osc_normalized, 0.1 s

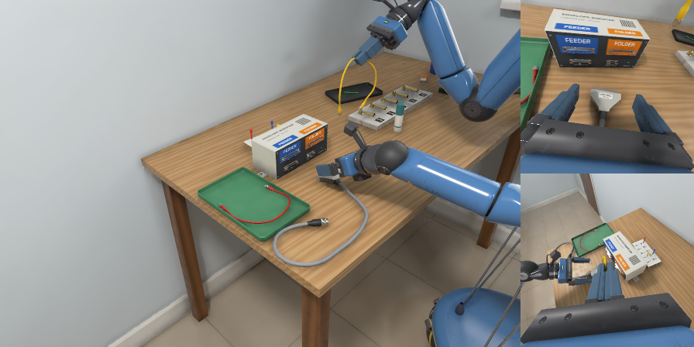R 515 -325 297, 71 38 -59, 47 -88 0, 4. L 573 -168 62, 48 -70 -53, -82 -57 0, 94. Base. Camera 638 794 681, 12 -82 -56, -99 -11 -6

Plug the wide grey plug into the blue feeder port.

[0.000, 0.000, 0.000, 0.000, 0.000, 0.000, 1.00, 0.000, 0.000, 0.000, 0.000, 0.000, 0.000, -1.00, 0.000, 0.000, 0.000]
